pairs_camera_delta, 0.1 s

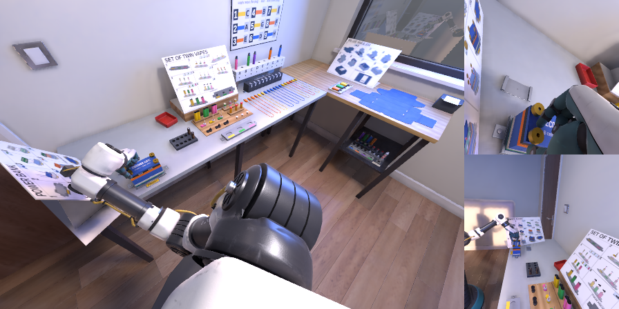R -400 67 655, -3 64 77, -41 -71 58, 14, tips 15 26 125, 16 66 126, 7 45 71, -10 42 63, -21 41 56. Base. Head -69 47. Camera 647, 3 -67 -74

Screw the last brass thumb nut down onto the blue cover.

position x=+0 y=+0 z=+0 grip=-6 thumb thumb_x=-15 thumb_y=+6 thumb_z=+0 index index_x=+14 index_y=-5 index_z=+0 middle middle_x=+0 middle_y=+0 middle_z=-1 little little_x=+0 little_y=+0 little_z=+0 | base forward=+0 left=+0 turn_left=+0.0
